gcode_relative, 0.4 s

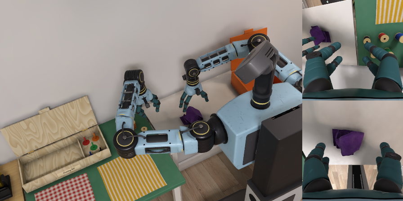R 435 73 907, -1 -1 -100, 5 -100 1, 112, tips 19 -66 131, 19 66 131, -19 65 131, -19 -66 131. L 427 313 985, -2 -18 -98, 9 98 -18, 49, tips 18 32 131, 19 -33 131, -19 -33 131, -19 32 131. Base. Camera -580 602 2042, 69 -21 -69, -40 -91 -12

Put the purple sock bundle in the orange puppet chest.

T1 G91 G1 X0.1 Y8.0 Z-6.0
